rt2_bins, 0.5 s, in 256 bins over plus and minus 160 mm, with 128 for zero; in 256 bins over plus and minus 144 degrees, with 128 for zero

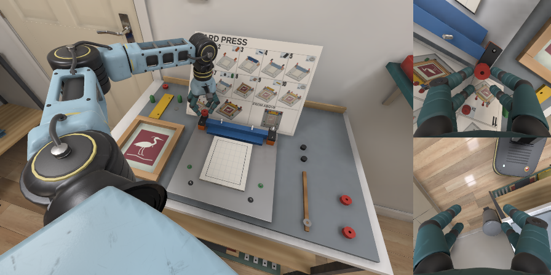R 336 -324 153, 0 0 -100, -13 99 0, 70, tips 19 -43 131, 19 43 131, -19 43 131, -19 -43 131. L 457 450 76, 0 0 -100, -88 48 0, 27, tips 18 21 131, 19 -22 131, -19 -22 131, -19 22 131. Base. Head 47 50. Camera 105 57 534, 44 47 -77, 73 -68 0

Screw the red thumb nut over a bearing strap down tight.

0 128 128 128 128 128 128 95 128 128 128 128 128 128 128 128 128 128 128 128 135 119 128 128 128 88 213 128 125 126 128 134 126 128 138 126 128 118 126 128 128 128 128 128
